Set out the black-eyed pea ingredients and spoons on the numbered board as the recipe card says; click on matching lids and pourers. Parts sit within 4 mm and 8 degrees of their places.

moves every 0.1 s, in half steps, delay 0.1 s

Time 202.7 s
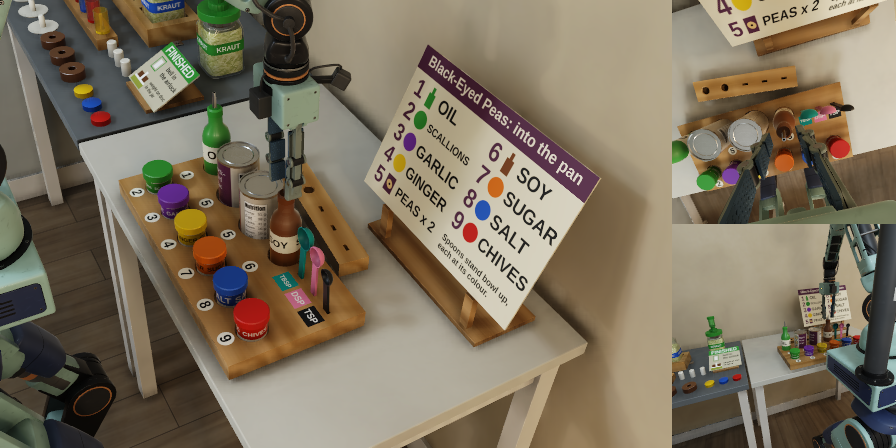C541 R487685490500600500549500413043e409573476

R457412484500500500540
R456420482499500501540
R460430483499500501540
R470448488499500501540
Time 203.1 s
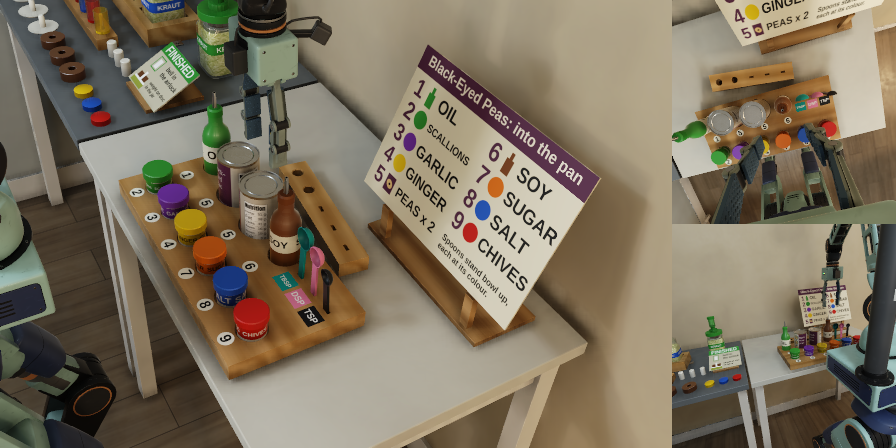C541 R479666487501600500549500413085e396568463

R480468492499500501540
R490484499500500503532
hold
R501500501500500500500
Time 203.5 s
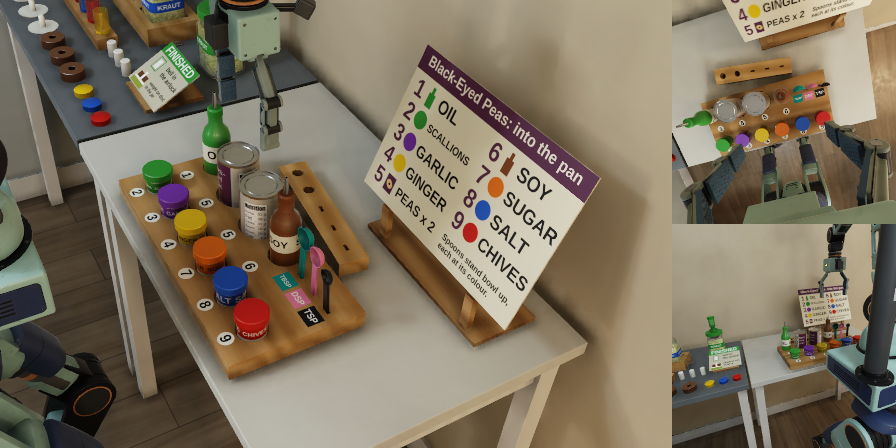C541 R475660486500600500549500413138e394567459

hold
R500500500
hold
hold
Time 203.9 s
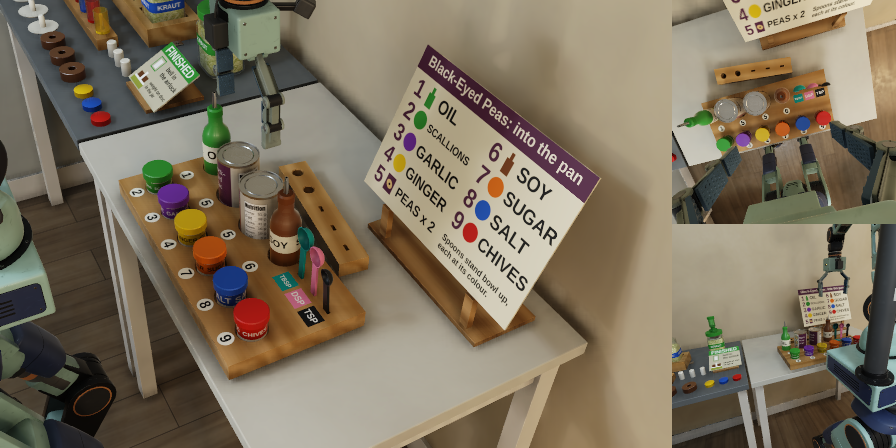C541 R475660486500600500549500413138e394567459

hold
hold
hold
hold
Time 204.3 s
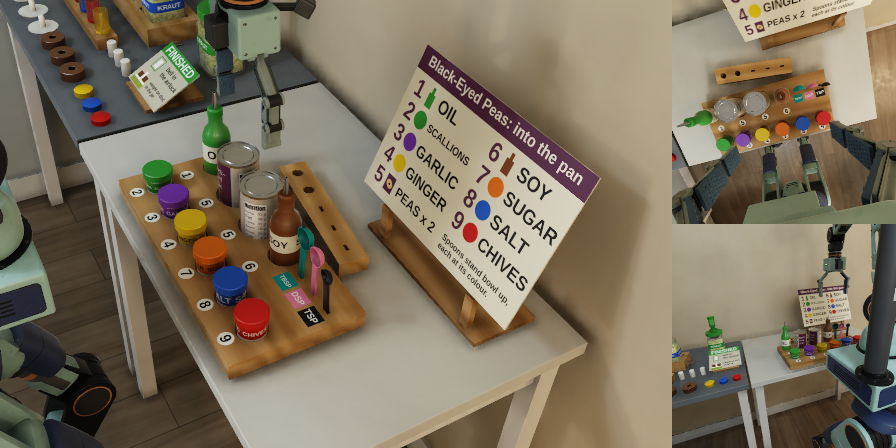C541 R475660486500600500549500413138e394567459

hold
hold
hold
hold
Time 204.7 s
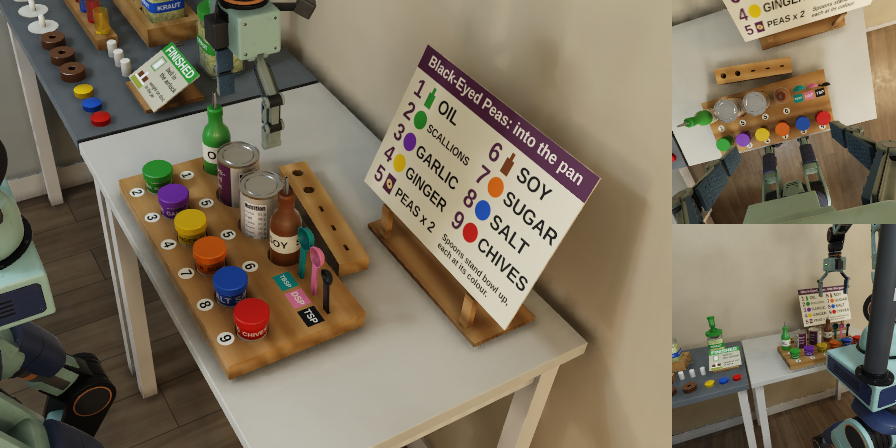C541 R475660486500600500549500413138e394567459

done
